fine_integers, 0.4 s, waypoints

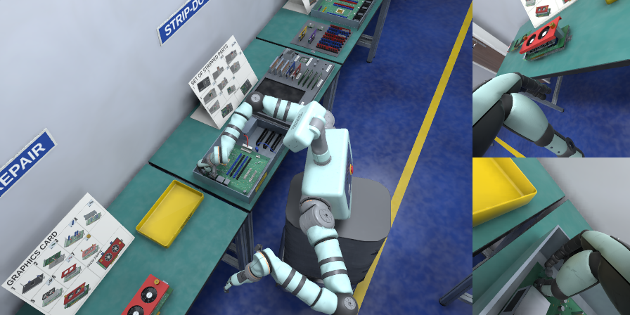R 610 -15 28, -1 1 -100, 98 -22 -1, 11, tips 13 23 104, 13 56 105, 5 37 59. L 319 489 113, 0 0 -100, -87 -50 0, 81, tips 13 10 103, 18 -89 104, 3 -90 105. Base. Camera 143 913 1511, 19 -57 -80, -97 -23 -6
60953,-1523,2751,-24423,-19566,-35,1065,1307,2320,10449,1330,5598,10522,515,3692,5915,31856,48885,11268,27206,-15680,-72,8060,1272,1034,10331,1781,-8906,10425,342,-8955,10524,0,0,0

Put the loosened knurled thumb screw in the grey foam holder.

60968,-1478,2918,-29650,-10352,-9,366,1206,2812,10450,1270,5114,10524,515,3688,6169,31863,48894,11268,27204,-15684,-67,8060,1268,1034,10331,1784,-8905,10425,342,-8955,10524,-2,-4,-3
